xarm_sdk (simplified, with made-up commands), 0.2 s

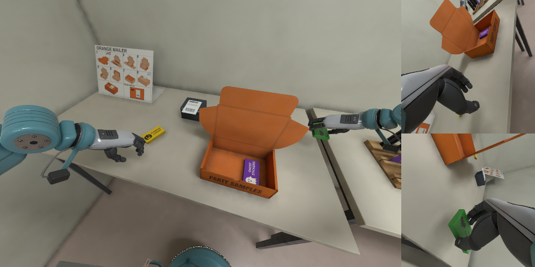R 615 -459 104, 49 -16 -86, 31 95 0, 47, tips 15 14 124, 21 76 125, 4 76 125. L 406 255 134, 13 9 -99, -63 78 -1, 34, tips 15 -22 124, 21 -72 125, 4 -72 125. Base. Head 5 47. Camera 181 7 501, 68 6 -73, 9 -100 0
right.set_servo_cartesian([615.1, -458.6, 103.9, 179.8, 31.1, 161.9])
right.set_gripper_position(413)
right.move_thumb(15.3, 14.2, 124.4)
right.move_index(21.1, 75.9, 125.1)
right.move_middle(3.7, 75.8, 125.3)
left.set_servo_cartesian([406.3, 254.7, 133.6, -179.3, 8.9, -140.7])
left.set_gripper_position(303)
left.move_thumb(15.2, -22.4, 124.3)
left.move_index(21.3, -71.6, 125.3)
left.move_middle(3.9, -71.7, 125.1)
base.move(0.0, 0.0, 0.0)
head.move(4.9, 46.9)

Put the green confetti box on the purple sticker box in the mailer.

right.set_servo_cartesian([615.4, -458.7, 103.6, 179.9, 31.0, 161.9])
right.set_gripper_position(281)
right.move_thumb(15.4, 26.6, 122.8)
right.move_index(20.9, 68.3, 124.1)
right.move_middle(3.9, 71.0, 124.3)
left.set_servo_cartesian([406.7, 254.4, 133.6, -179.3, 8.9, -140.7])
left.move_thumb(14.5, -21.8, 124.2)
left.move_index(21.4, -72.0, 125.3)
left.move_middle(3.8, -72.5, 125.1)
base.move(-7.5, 36.6, -5.2)
